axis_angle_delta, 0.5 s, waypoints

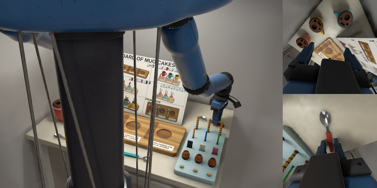R 426 -572 28, 0 0 -100, 71 -71 0, 27. L 680 29 278, 0 0 -100, 16 -99 0, 94. Base. Camera -654 -24 843, 85 -13 -51, -14 -99 3

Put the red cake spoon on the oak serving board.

right position: 0.0 0.0 -1.0; rotation: -0.03 -0.08 1.00 0.2
left position: 0.0 0.0 0.0
base: 0.0 0.0 0.0
